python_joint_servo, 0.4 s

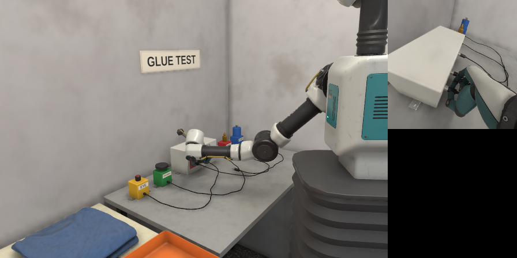R joints 36 15 51 -30 -84 122, 542 -500 45, 31 -18 -93, -50 -86 0, 3, tips 18 32 108, 19 56 111, 7 45 62, -10 43 56, -22 42 51. Torso joints 403. Base. Camera 312 785 569, 18 -95 -25, -98 -17 -4
arm.servo_j([0.624, 0.254, 0.889, -0.527, -1.473, 2.124])
arm.gripper.move(0.003)
arm.move_thumb(0.018, 0.032, 0.108)
arm.move_index(0.019, 0.056, 0.111)
arm.move_middle(0.007, 0.045, 0.062)
arm.move_ring(-0.010, 0.043, 0.056)
arm.move_little(-0.022, 0.042, 0.051)
torso.move(0.403)
base.move(0.000, 0.000, 0.000)

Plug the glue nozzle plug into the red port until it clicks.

arm.servo_j([0.622, 0.254, 0.891, -0.527, -1.472, 2.124])
arm.gripper.move(0.021)
arm.move_thumb(0.017, 0.020, 0.107)
arm.move_index(0.017, 0.071, 0.107)
arm.move_middle(0.007, 0.044, 0.068)
arm.move_ring(-0.010, 0.041, 0.060)
arm.move_little(-0.021, 0.040, 0.054)
